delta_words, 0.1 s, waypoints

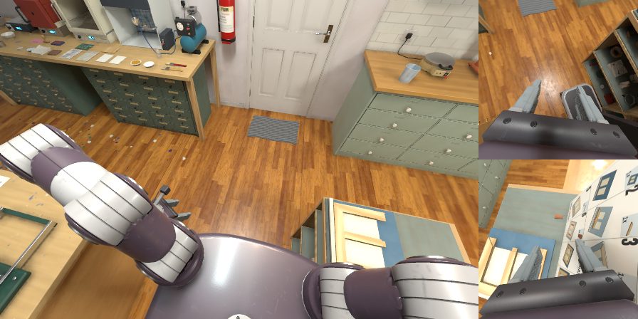R 617 697 -30, 57 82 8, 13 0 -99, 66. L -230 721 283, 39 82 42, 73 1 -68, 66. Base. Camera 934, 0 81 59, 100 0 0

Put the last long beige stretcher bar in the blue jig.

R up 12 near 5 tipaway 0 L away 1 tipaway 0 B500500500
